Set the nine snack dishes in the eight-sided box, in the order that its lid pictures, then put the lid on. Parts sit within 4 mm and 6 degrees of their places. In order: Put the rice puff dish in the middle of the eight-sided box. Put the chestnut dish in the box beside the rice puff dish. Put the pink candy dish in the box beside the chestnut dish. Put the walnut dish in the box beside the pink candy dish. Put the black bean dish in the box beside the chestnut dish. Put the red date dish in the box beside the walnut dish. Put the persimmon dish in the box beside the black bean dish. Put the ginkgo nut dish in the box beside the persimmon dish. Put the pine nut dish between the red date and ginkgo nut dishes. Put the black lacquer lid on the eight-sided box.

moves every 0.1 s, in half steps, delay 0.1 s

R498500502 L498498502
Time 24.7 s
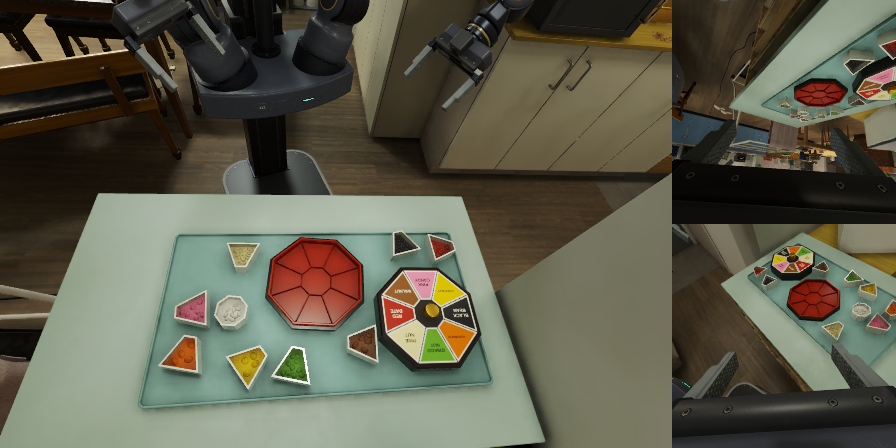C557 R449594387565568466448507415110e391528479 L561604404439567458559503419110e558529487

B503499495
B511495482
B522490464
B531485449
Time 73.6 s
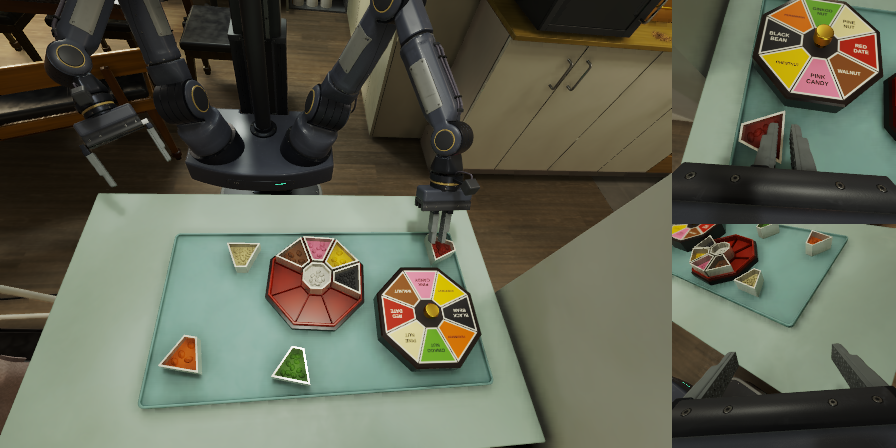C557 R411644367550568446422507437110e387579472 L578658342507581441401500489014e541574438

L500532498
L502532498500500500500
L500524502
L500518502
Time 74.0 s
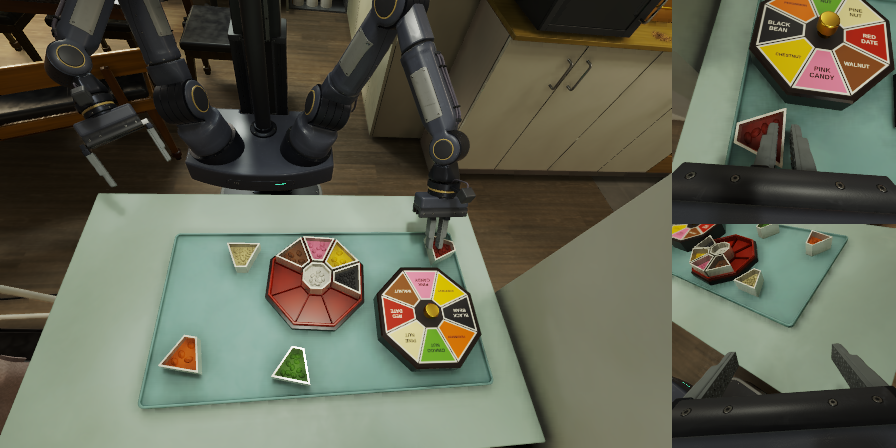C557 R411644367550568446422507437110e387579472 L578664341506581442401500490014e542575434

L498510500
hold
hold
L500498502500500500486
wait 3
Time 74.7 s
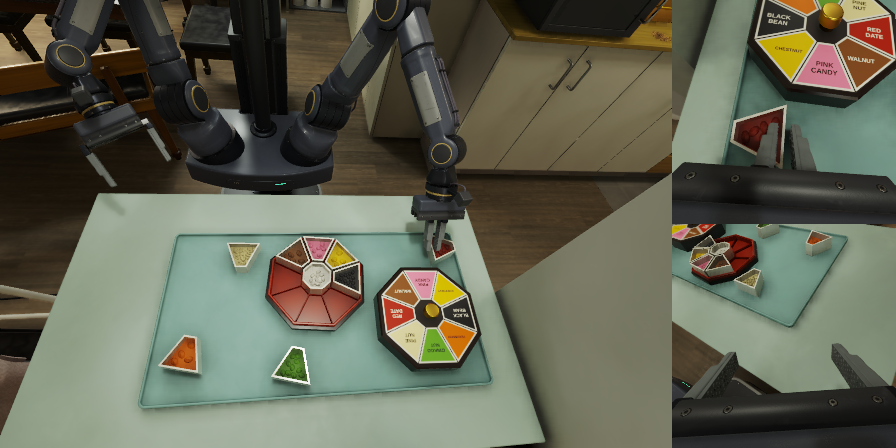C557 R411644367550568446422507437110e387579472 L578666341506581442401500490014e543576433

hold
hold
L500496502
L500476502
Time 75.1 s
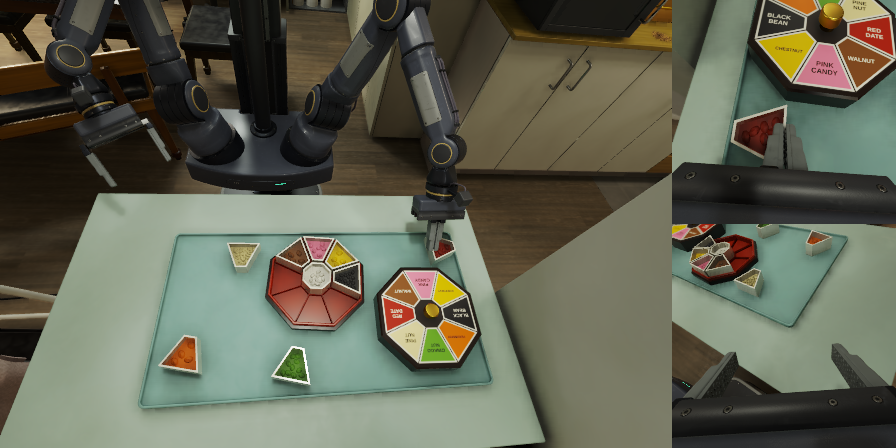C557 R411644367550568446422507437110e387579472 L578666341506581442401500490002e543576433

L498448500
L486434497
L471434494
L447454489500502500500
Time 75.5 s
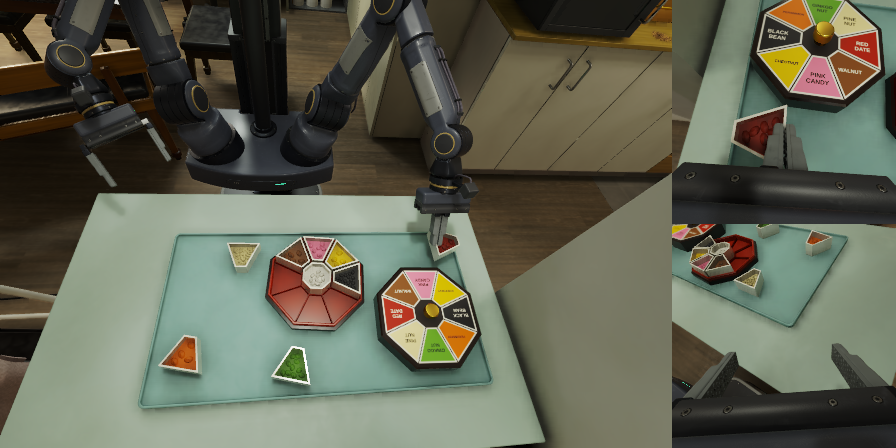C557 R411644367550568446422507437110e387579472 L577658341506581442401500490002e541574437

L424472482500504500500
L406486478500504500500
L398494477500504500500
L391498475498504500500
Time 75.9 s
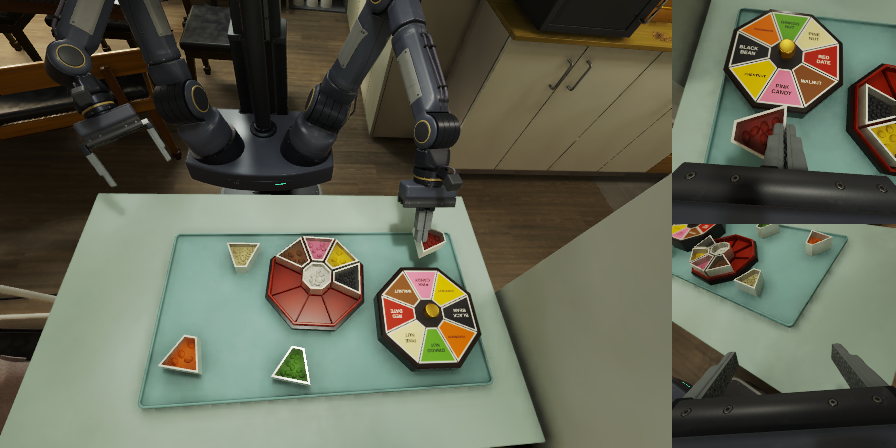C557 R411644367550568446422507437110e387579472 L562651338505581442400500492002e540573441

L391500475500504502500
L394498477500504502500
L391498475500504500500
L396498477498504500500
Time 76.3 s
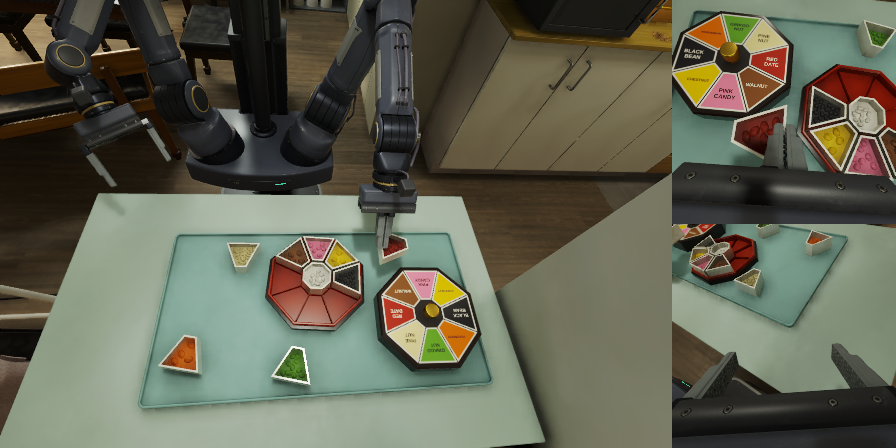C557 R411644367550568446422507437110e387579472 L543651333503581442400500494002e537573439

L394500477500504500500
L394498477500504500500
L393498475500504500500e452496460
L395498475
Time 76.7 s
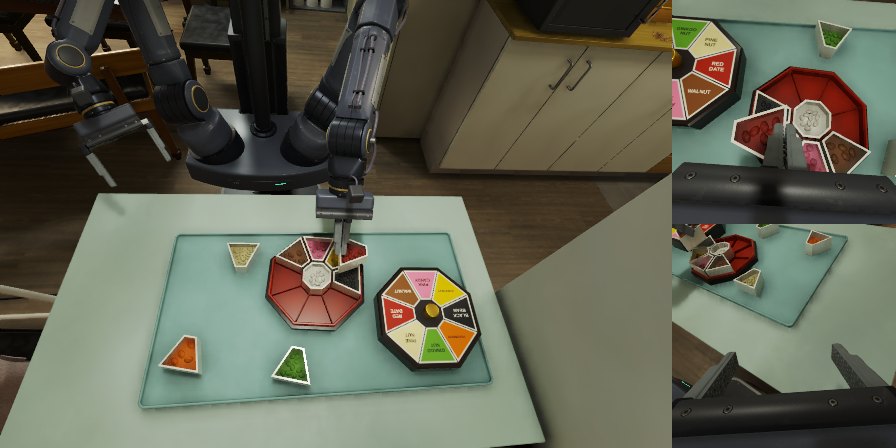C557 R411644367550568446422507437110e387579472 L517651327502581442400500497002e532572431

L398500477498504502500
L404502478
L414506481500504500500
L435510488
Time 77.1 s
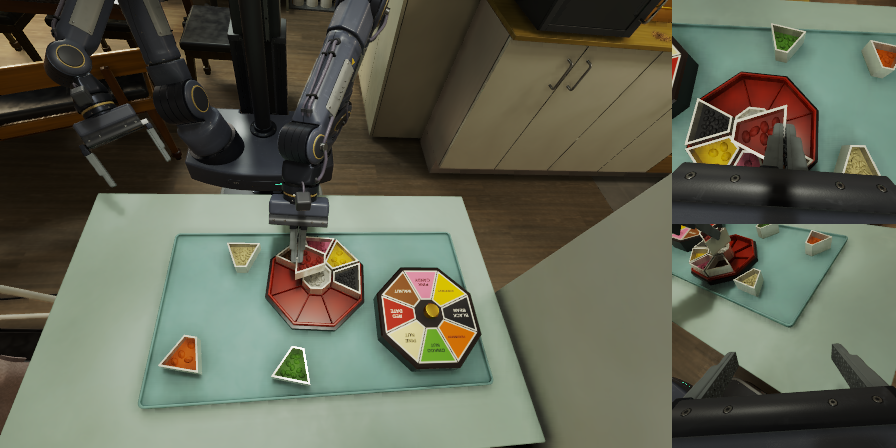C557 R411645367550568446422507437110e387579472 L495651322500581441400500500002e520572423

L457512492500502500500
L480508496
hold
hold
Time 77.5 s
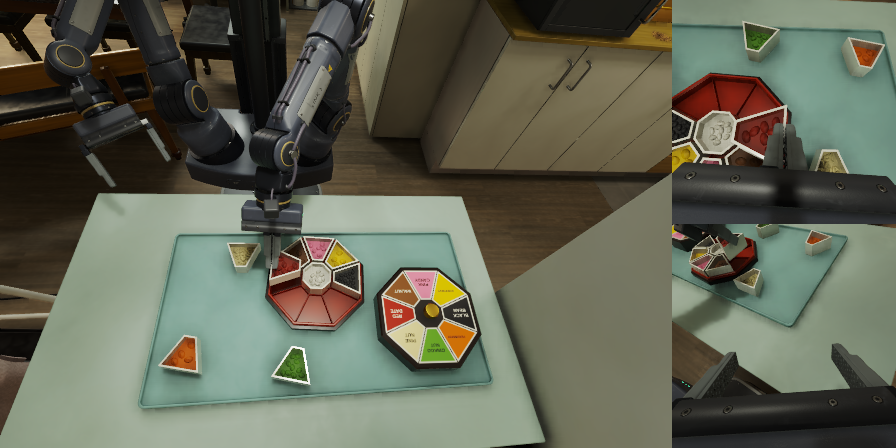C557 R411645367550568446422507437110e387579472 L485654319499581442400500501002e514573419

hold
L504516502
L506532499
L504538500
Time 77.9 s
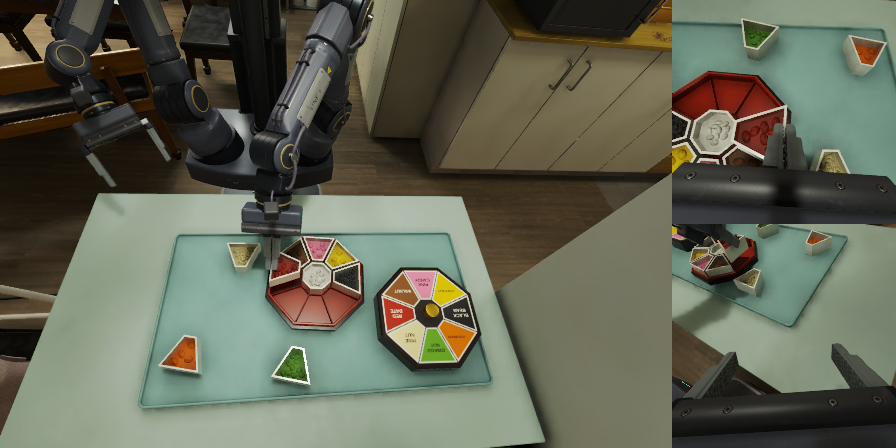C557 R411645367550568446422507437110e387579472 L485656319499581442400500501002e514573418

L502534500
L502526502
L502518502
L500510502
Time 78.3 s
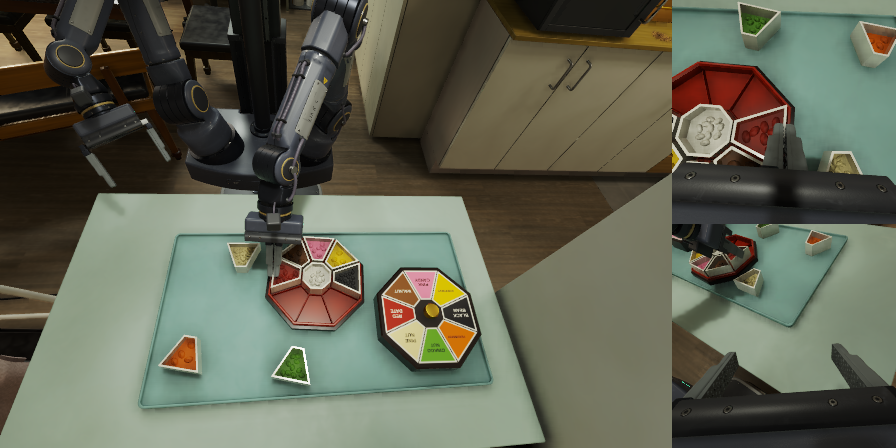C557 R411645367550568446422507437110e387579472 L486663319499581441400500501002e511574415

L500508502500500500512
hold
hold
hold
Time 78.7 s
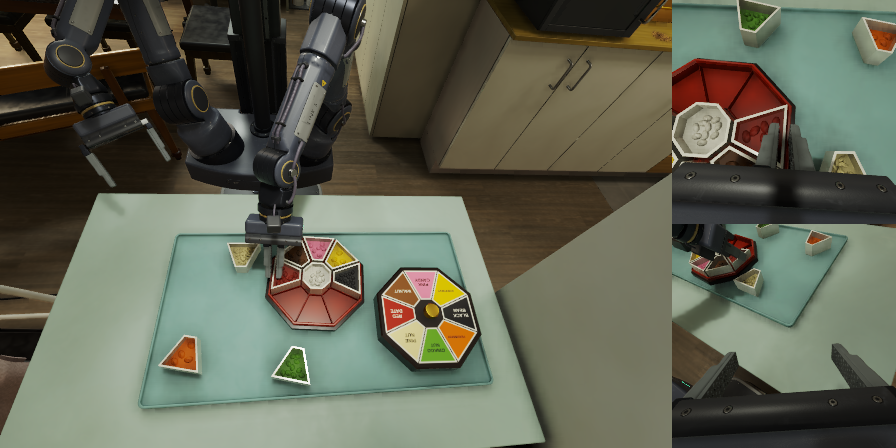C557 R411645367550568446422507437110e387579472 L486665319499581441400500501014e510575415

hold
hold
L500476502
L500452500
L491446493500504500500
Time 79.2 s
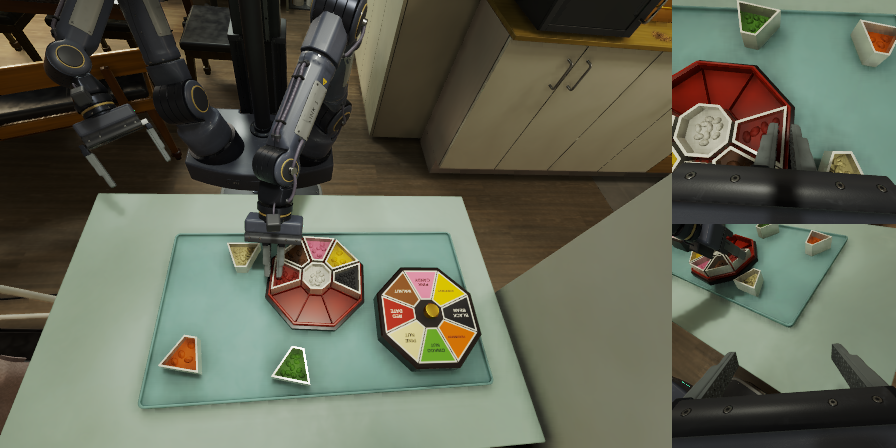C557 R411645366550568446422507437110e387579472 L485663319499581442400500501014e511574415

L478458480500508500500
L457474462498514500500
L441492449496520500500
L430500438496524500500
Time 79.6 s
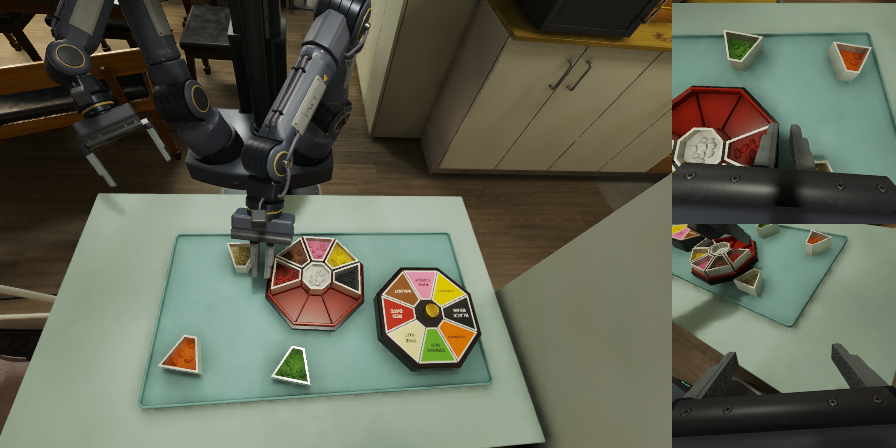C557 R411644367550568446422507437110e387579472 L479654313495581441400500509014e512575414

L426498432496526500500
L422498430496528500500
L424498430496528502500
L422498430496526502500
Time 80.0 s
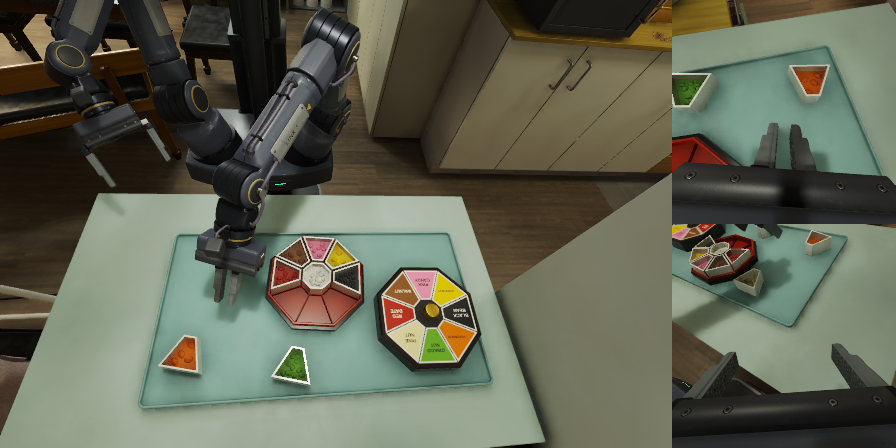C557 R411645367550568446422507437110e387579472 L463654298483580442404500528014e508582400

L424498432496526502500
L431506442498524500500
L443514449498520502500
L459518463496516502500
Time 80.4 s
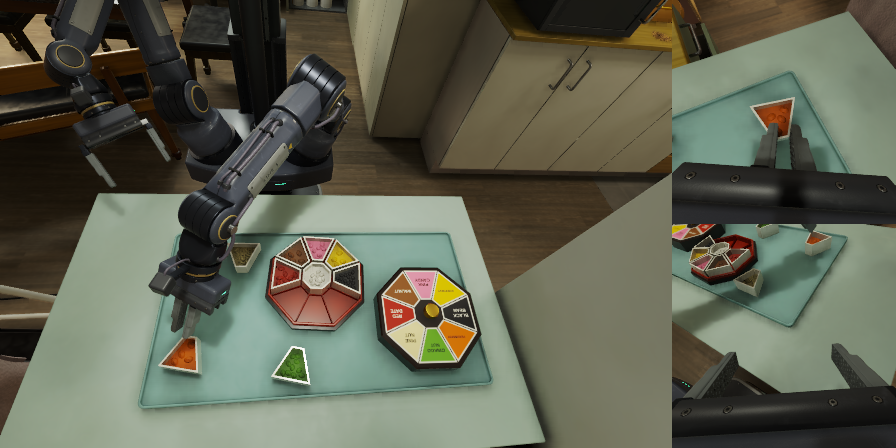C557 R410645366550568446422507437110e387579472 L447656285473579445410500544014e503595386

L474514476496510502500
L487506489498504500500
hold
hold
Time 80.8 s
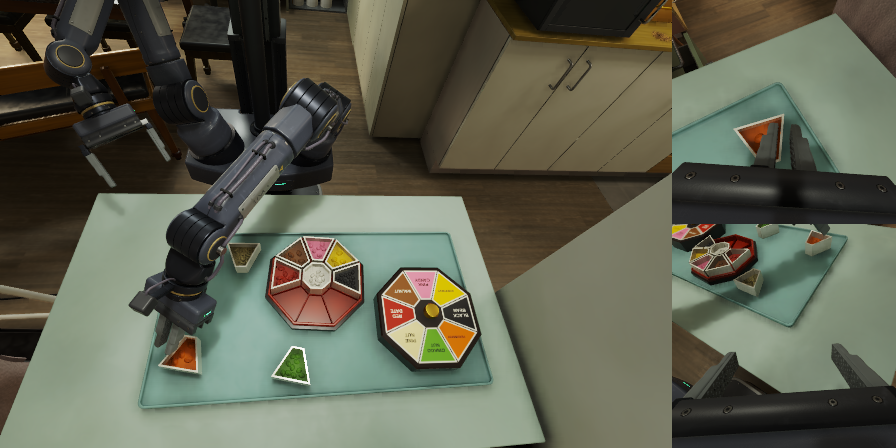C557 R410645367550568446422507437110e388579472 L442659280469578446413500550014e499603379

hold
hold
L502512500
L504528500
L504534500
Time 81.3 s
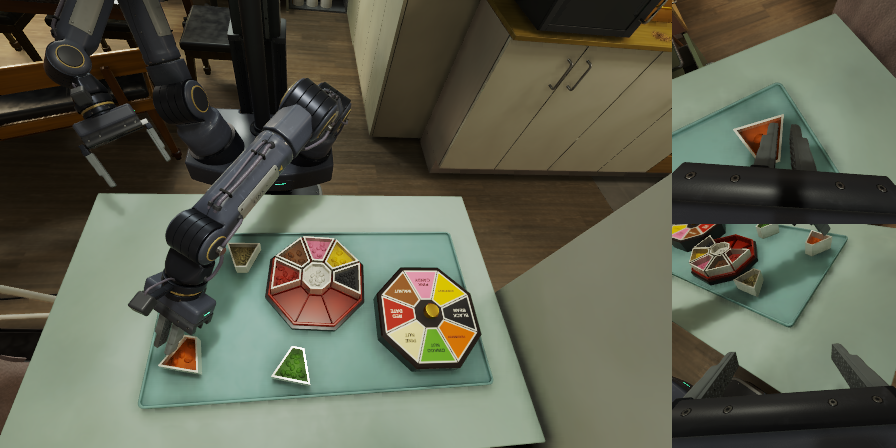C557 R410645367550568446422507437110e387579472 L442659280469578446413500550014e499603379

L504528502
L502518502
L502512502
hold
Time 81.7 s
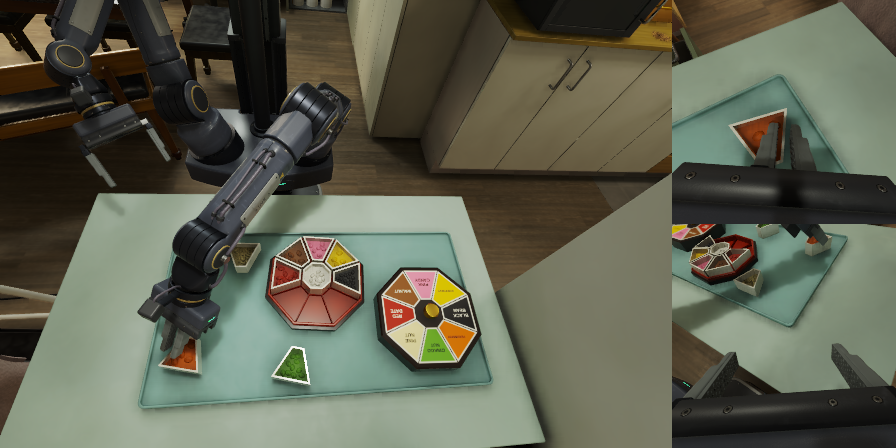C557 R410645367550568446422507437110e387579472 L443665279469578446413500550014e499605378

hold
L500498502500500500486
hold
hold
hold
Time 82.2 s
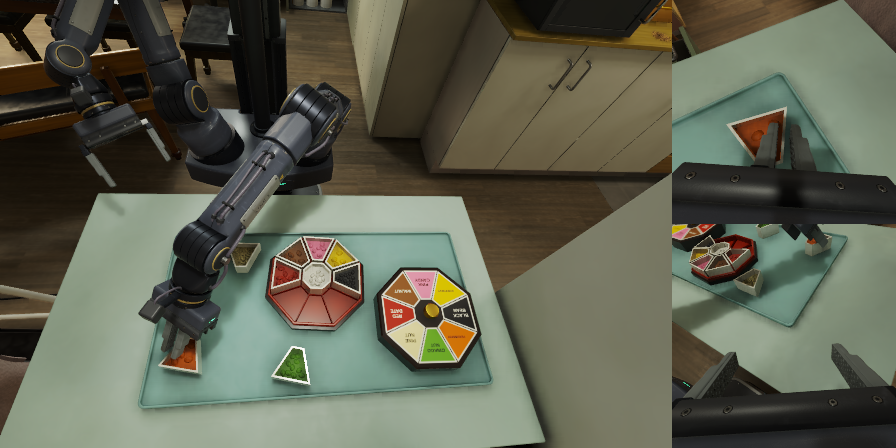C557 R410645367550568446422507437110e387579472 L443666279469578446413500550014e499605378

hold
hold
L502492502
L502468502
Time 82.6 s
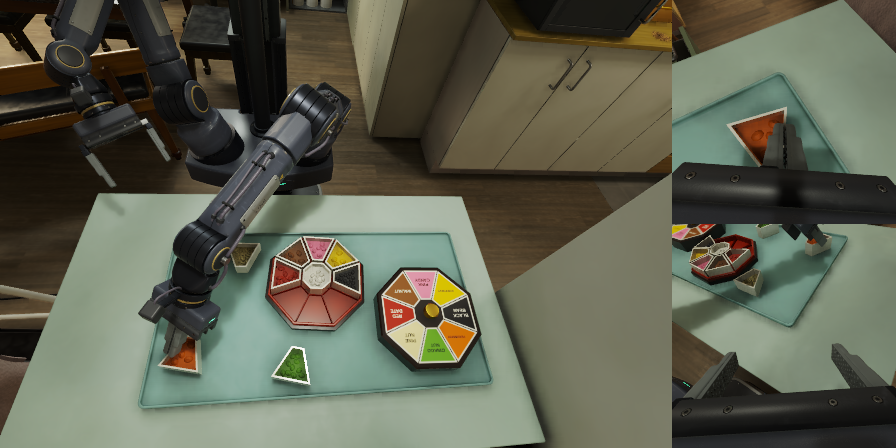C557 R410645367550568446422507437110e387579472 L443666279469578446413500550002e499605378

L504442502
L517432507500496500500
L535438513500488500500
L562456521498478500500
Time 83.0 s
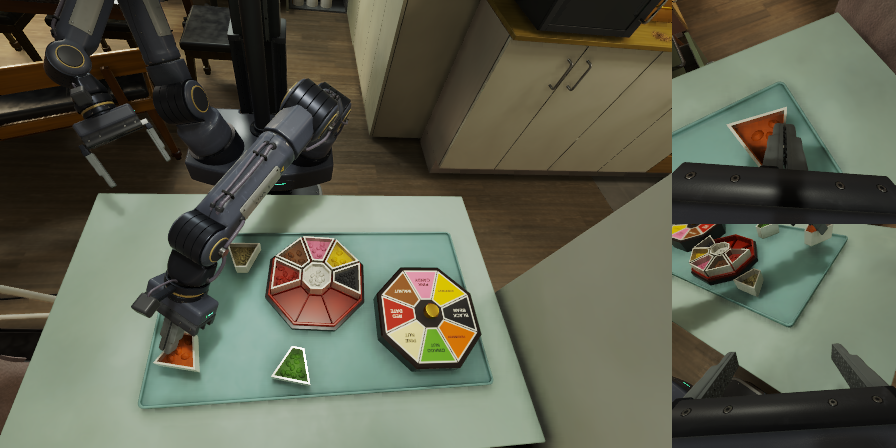C557 R410645367550568446422507437110e387579472 L444657280469578446413500549002e500602380

L585478529500470500500
L603490533500464500500
L610496537500462500500
L614498538500460500500
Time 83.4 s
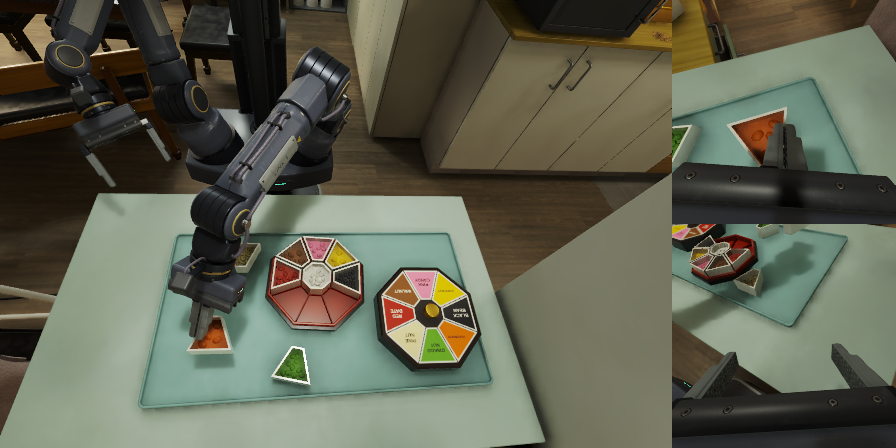C557 R411645367550568446422507437110e387579472 L460651285481578440405500531002e505591389

L614498538500460500500
L612498539500460500500
L610498539500460500500
L612498541502460498500
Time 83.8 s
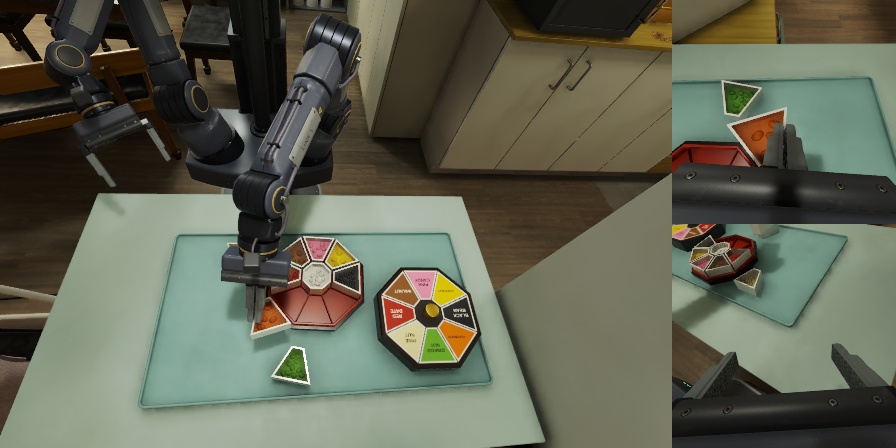C557 R411645367550568446422507437110e387579472 L484651292498577437400499502002e509582400

L610498541502462498500
L602500537500464500500
L589504532500468500500
L562510525500478498500
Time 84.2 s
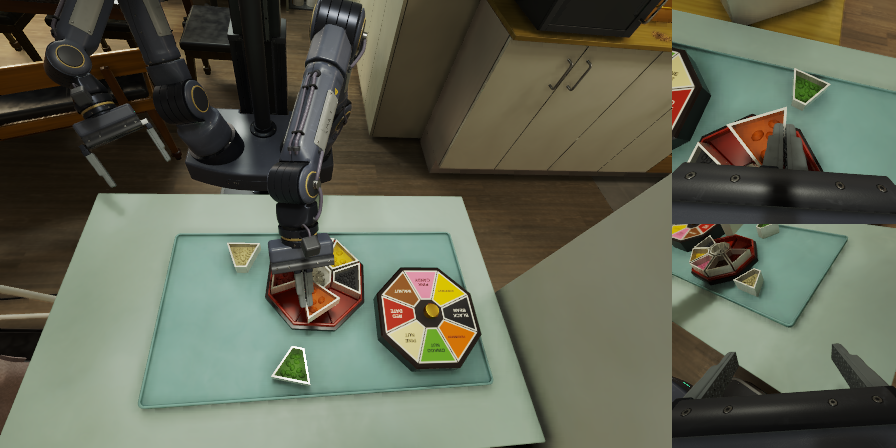C557 R411645367550568446422507437110e387579472 L504651300514578439403500478002e511578408

L542512516500486498500
L521508508500492500500
hold
hold
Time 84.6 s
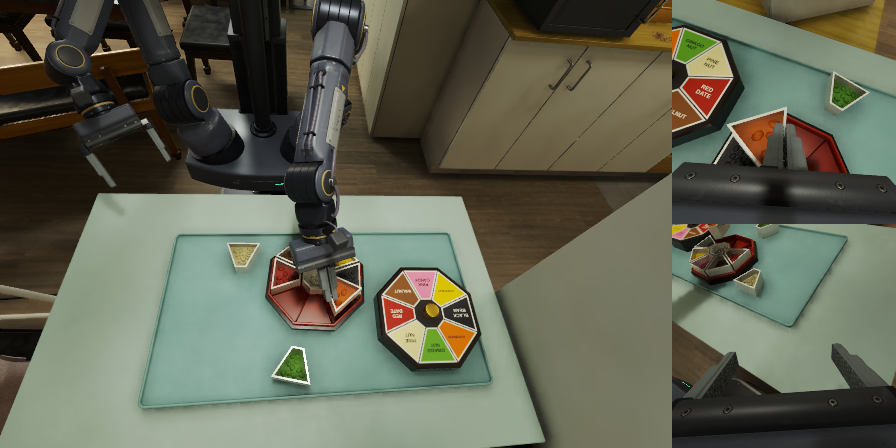C557 R411645366550568446422507437110e387579472 L516654304523578442407500463002e511577410

hold
L502514500
L502532500
L502538500
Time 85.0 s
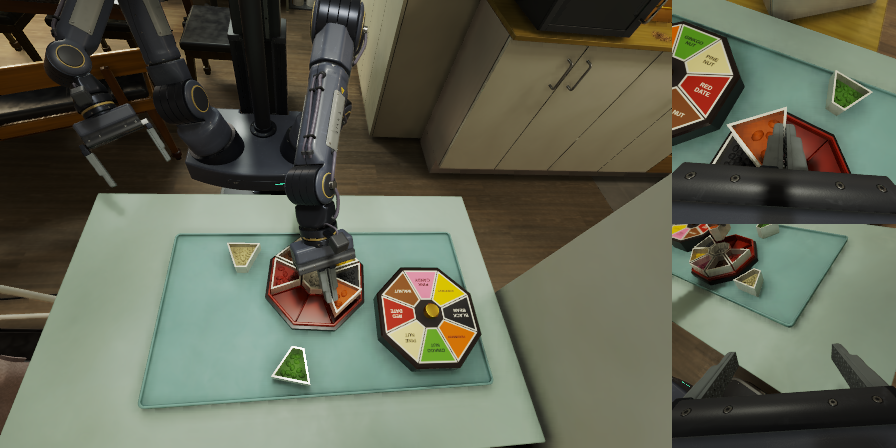C557 R411644367550568446422507437110e387579472 L516655304523578442407500463002e510577409

L502534502
L502526502
L500518502
L500512502
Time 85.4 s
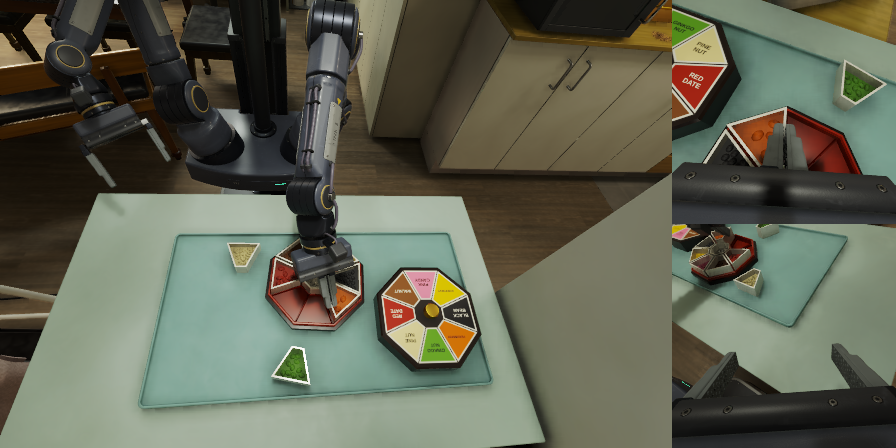C557 R411645367550568446422507437110e387579472 L517663303523578442407500463002e508579406

L500506502500500500512
hold
hold
hold
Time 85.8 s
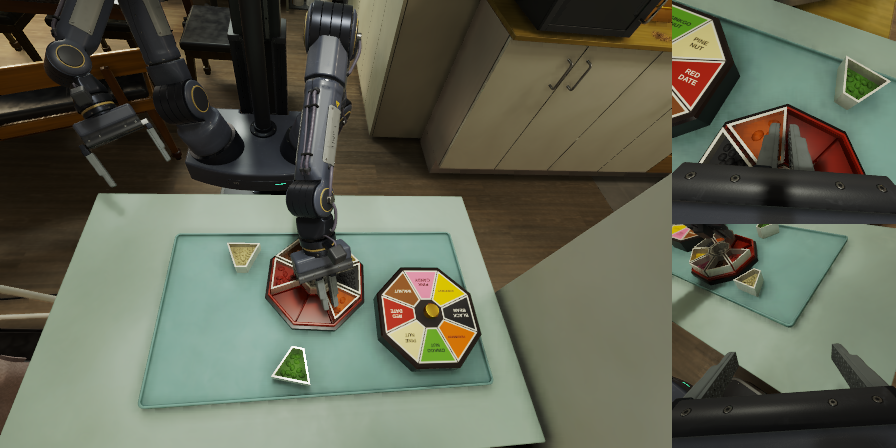C557 R411645367550568446422507437110e387579472 L516664303523578442407500463010e508579405

hold
hold
L500476502
L500454500500502500500
L491448491500512500500
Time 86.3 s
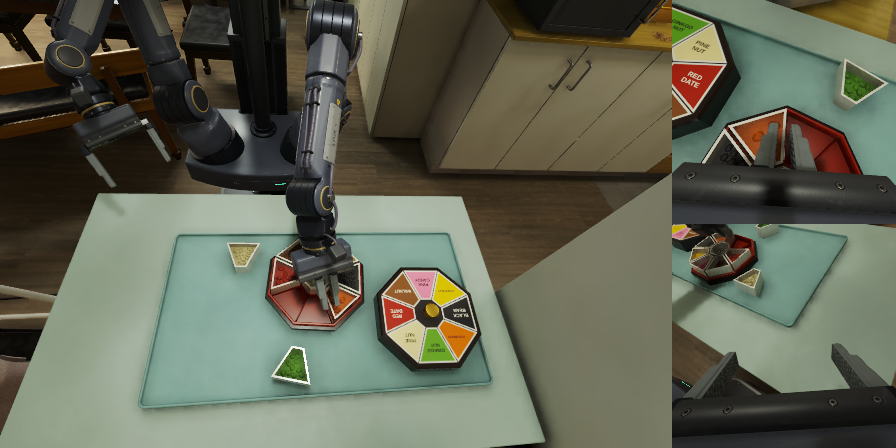C557 R411645366550568446422507437110e387579472 L516663303523578442407500463014e508579406

L480462476500524500500
L464478455500542500500
L451492440500560500500
L442498431500570500500
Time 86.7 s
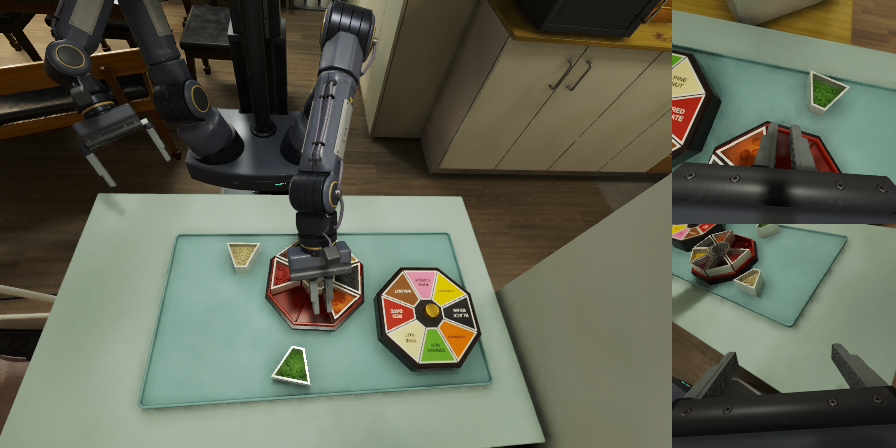C557 R411645367550568446422507437110e387579472 L511655296509578438401500485014e515579405

L437500427500574500500
L440506431498570502500
L449512440498562502500
L464514459498546502500
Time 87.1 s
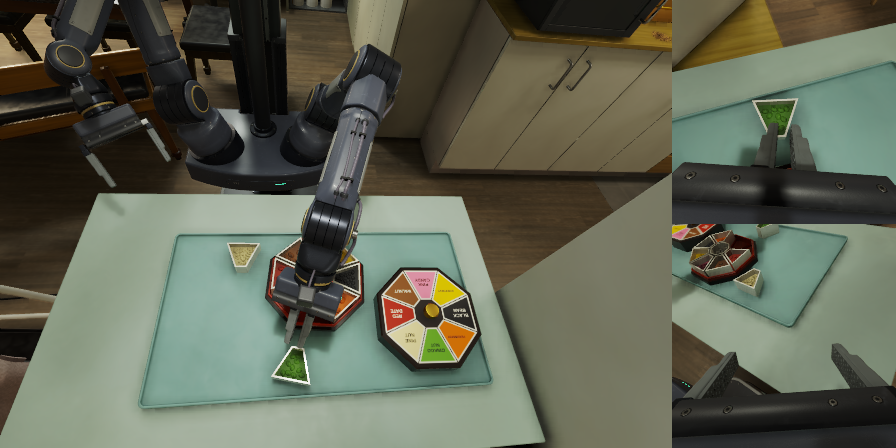C557 R411645366550568446422507437110e387579472 L498656281478578442406500535014e528591392

L476514474498532500500
L487508489498516500500
hold
hold
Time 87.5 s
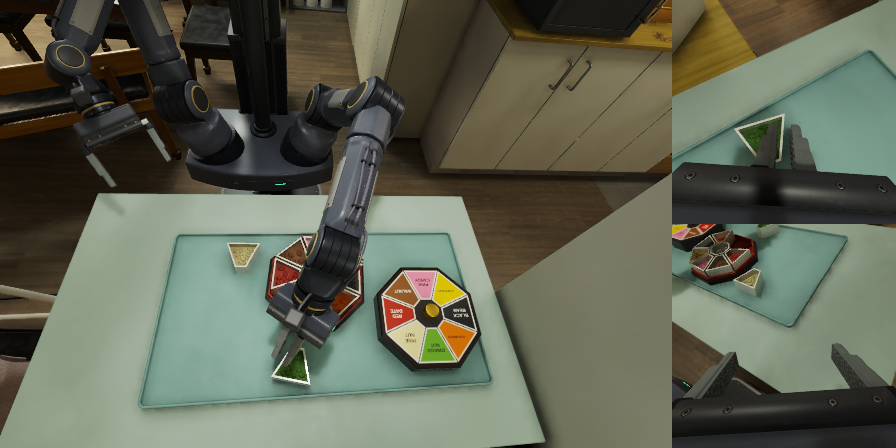C557 R411645367550568446422507437110e387579472 L494658276467578447415500553014e532601383

hold
hold
L500514500
L502530498
L502536500
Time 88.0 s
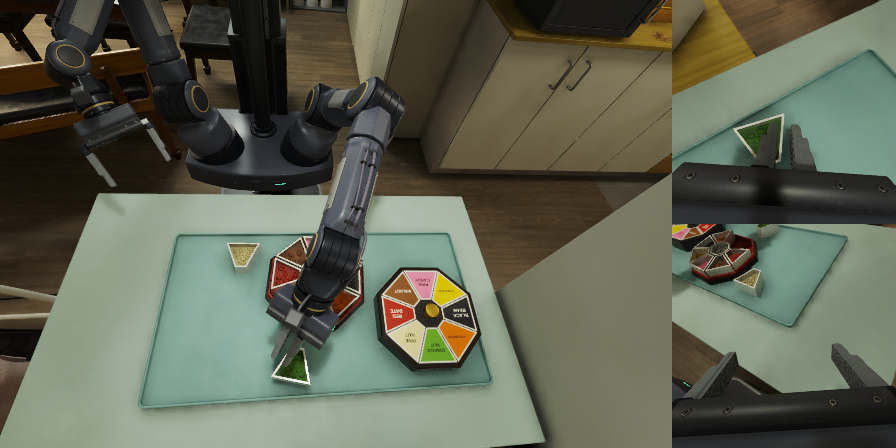C557 R411644367550568446422507437110e387579472 L494660276467578446415500553014e532601383

L502528500
L500520502
L500512502
L500504502
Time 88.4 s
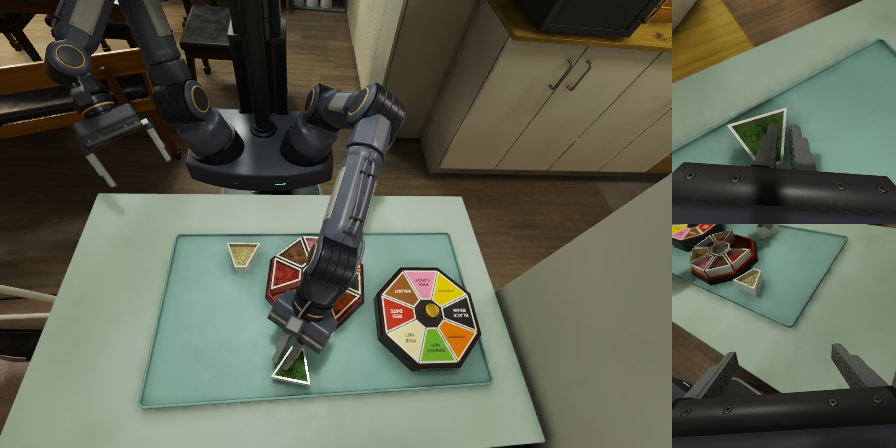C557 R411645367550568446422507437110e387579472 L494666276467578446415500553014e532603381

hold
hold
L500496502500500500486
hold
hold
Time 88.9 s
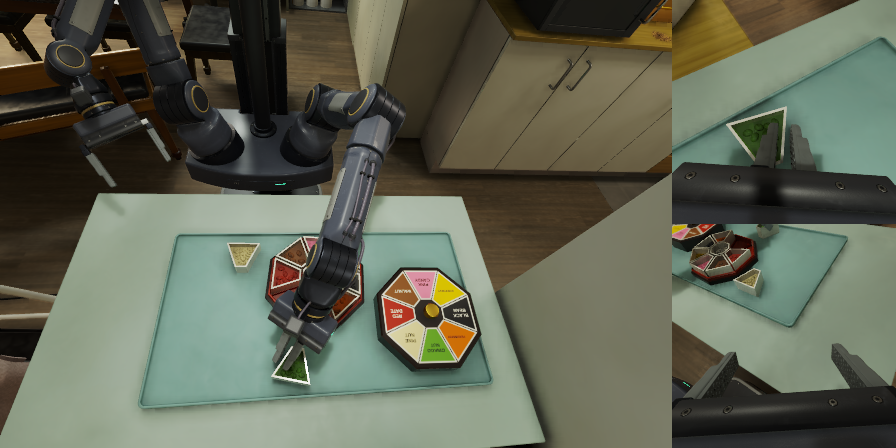C557 R411645367550568446422507437110e387579472 L494667276467578446415500553014e533604381

hold
hold
hold
L500494502
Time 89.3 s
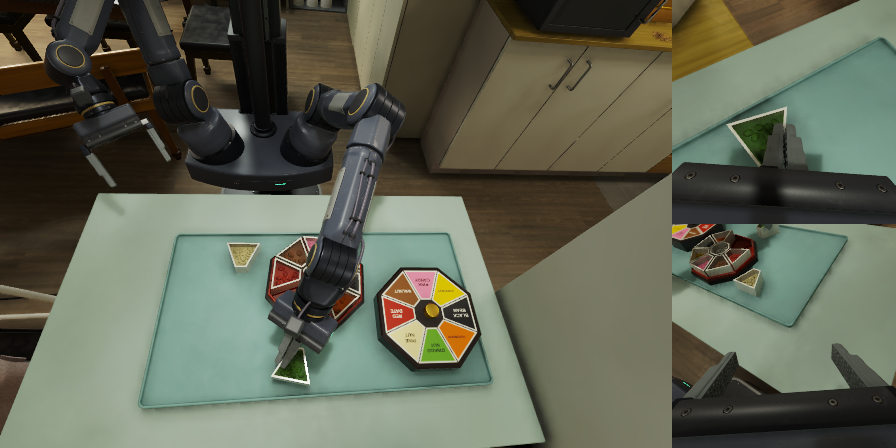C557 R411645367550568446422507437110e387579472 L494666276467578446415500553002e532603381

L500470502
L502442504
L506432518500498500500
L511440537500494500500
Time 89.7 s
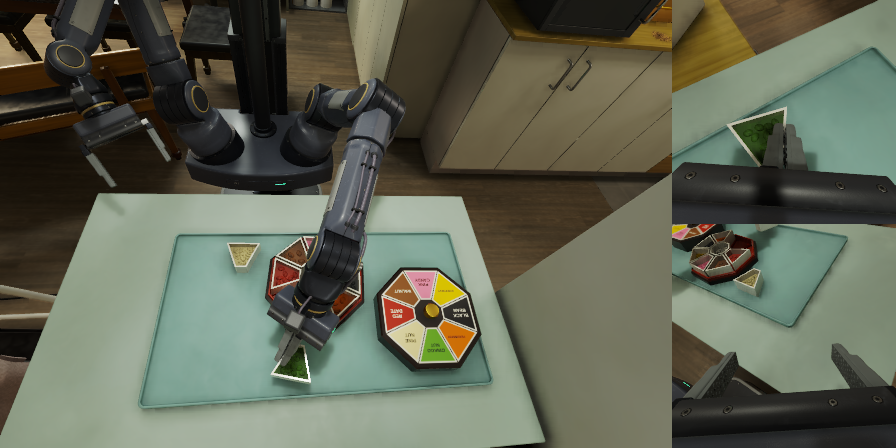C557 R411645367550568446422507437110e387579472 L494659276467578446415500553002e532602382

L520460565500490500500
L526482586500488500500
L530496596500486500500
L528500588500486500500
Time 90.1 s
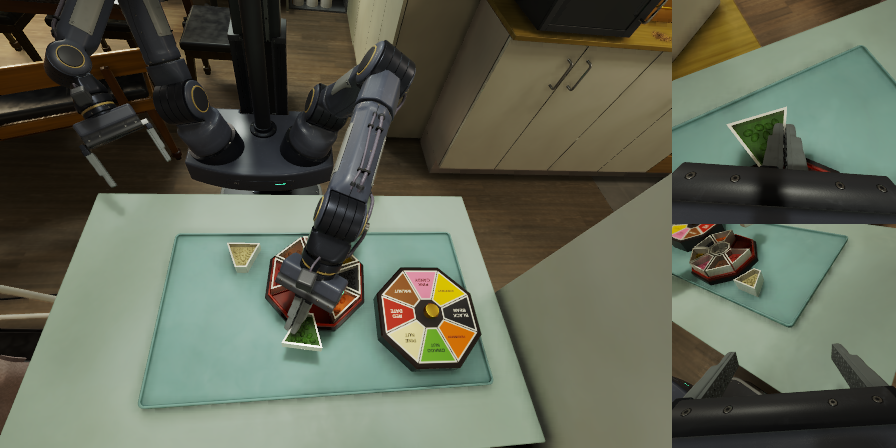C557 R411645367550568446422507437110e387579472 L498652290471577444411500546002e535590395

L520506569502490500500
L512510545502494500500
L508508523
hold
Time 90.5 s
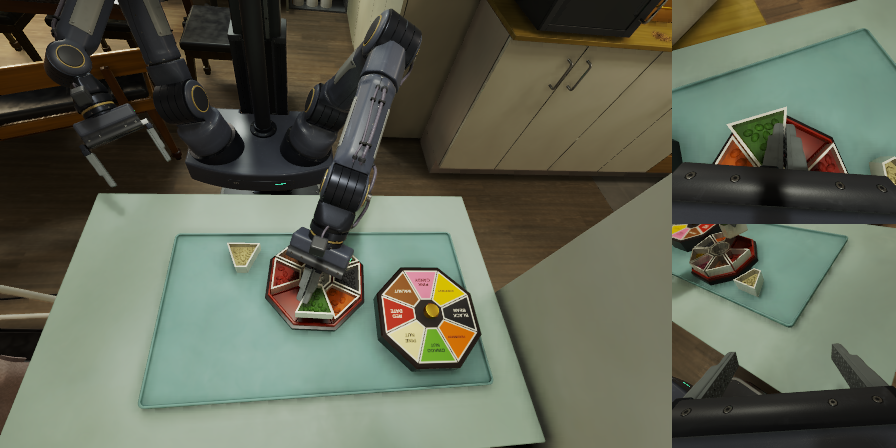C557 R411645367550568446422507437110e387579472 L502654303475578442408500540002e537582407

hold
hold
L500516500
L502532500
L502538500
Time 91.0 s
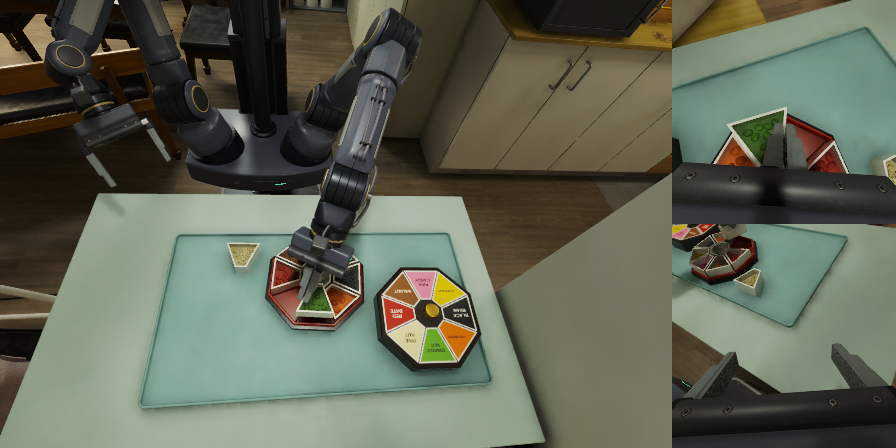C557 R411644367550568446422507437110e387579472 L502655303475578443408500540002e537583408

L500532500
L500526502
L500518502
L500510502
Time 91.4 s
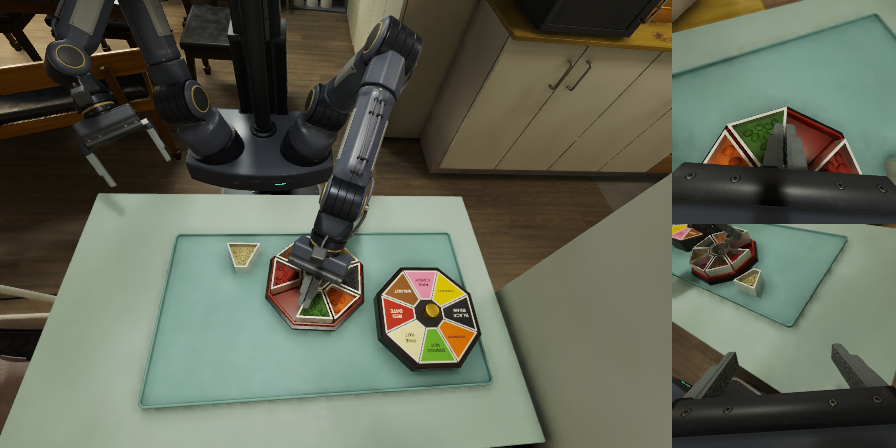C557 R411645367550568446422507437110e387579472 L503663303475578443408500540002e538584405

L500506502500500500512
hold
L500500502
hold
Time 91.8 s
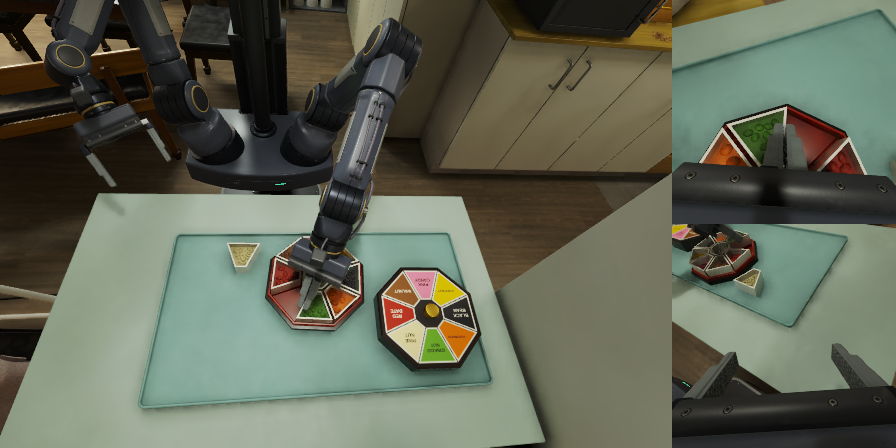C557 R411644367550568446422507437110e387579472 L503664303475578442408500540002e538585404

hold
hold
hold
hold
L500476502
